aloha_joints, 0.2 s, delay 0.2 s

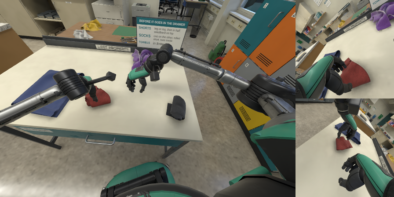R joints 73 52 -64 111 81 -62 -9, 498 -91 860, -1 0 -100, 47 88 -1, 28, tips 15 25 124, 21 68 126, 4 68 126, -13 69 122, -27 70 109. L joints 70 43 -69 122 25 -94 80, 521 110 857, 13 3 -99, -97 -21 -13, 50, tips 15 -14 124, 21 -79 125, 4 -79 125, -12 -79 122, -27 -82 109. Torso joints 188. Base. Head -17 41. Camera 163 -25 1227, 58 -22 -79, -29 -96 6
[1.222, 0.749, -1.212, 2.125, 0.445, -1.640, 1.391, 0.52, 0.015, -0.014, 0.124, 0.021, -0.079, 0.125, 0.004, -0.079, 0.125, -0.012, -0.079, 0.122, -0.027, -0.082, 0.109, 1.270, 0.911, -1.124, 1.936, 1.409, -1.083, -0.163, 0.29, 0.015, 0.025, 0.124, 0.021, 0.068, 0.126, 0.004, 0.068, 0.126, -0.013, 0.069, 0.122, -0.027, 0.070, 0.109, 0.188, 0.000, 0.000, 0.000, -0.300, 0.720]

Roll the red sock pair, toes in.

[1.194, 0.734, -1.227, 2.073, 0.402, -1.630, 1.427, 0.52, 0.015, -0.014, 0.124, 0.021, -0.079, 0.125, 0.004, -0.079, 0.125, -0.012, -0.079, 0.122, -0.028, -0.082, 0.109, 1.270, 0.911, -1.124, 1.936, 1.409, -1.083, -0.163, 0.29, 0.015, 0.026, 0.125, 0.021, 0.068, 0.126, 0.004, 0.068, 0.126, -0.012, 0.068, 0.122, -0.027, 0.070, 0.109, 0.188, 0.000, 0.000, 0.000, -0.299, 0.720]
